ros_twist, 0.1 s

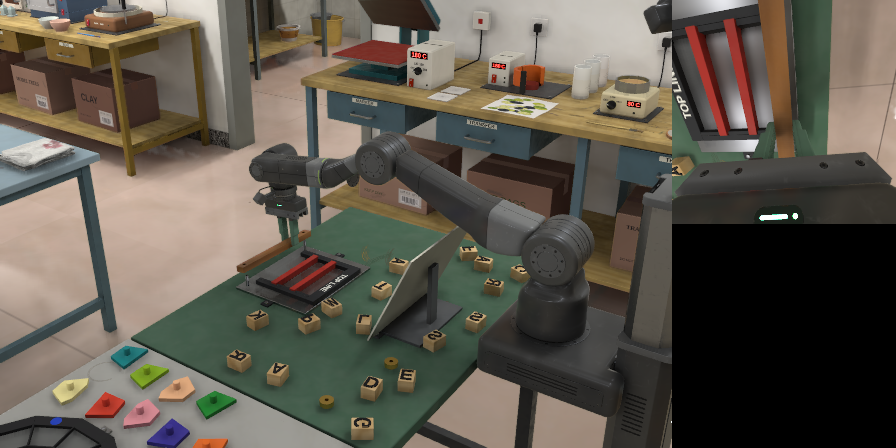R 808 -32 64, -11 3 -99, 99 -1 -11, 23. Base. Camera -433 1418 1024, 54 -72 -43, -81 -59 -2

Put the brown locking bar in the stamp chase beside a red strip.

twist: {linear: {x: -0.003, y: 0.000, z: -0.010}, angular: {x: 0.00, y: 0.00, z: 0.00}}
gripper: {position: 0.012}
cmd_vel: {linear: {x: 0.000, y: 0.000}, angular: {z: 0.00}}
